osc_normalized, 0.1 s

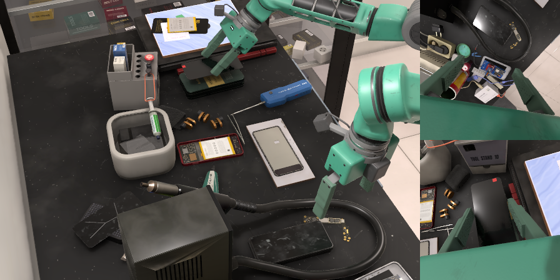R 296 -560 835, 65 -23 -72, -33 -94 0, 71. L 466 54 1001, 7 -8 -99, -100 4 -7, 104. Base. Camera 1037 434 1807, -42 -56 -71, -79 61 -2

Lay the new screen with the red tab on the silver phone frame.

[-0.002, 0.001, 0.030, 0.000, 0.000, 0.000, -0.32, 0.000, 0.000, 0.000, 0.000, 0.000, 0.000, -1.00, 0.000, 0.000, 0.000]
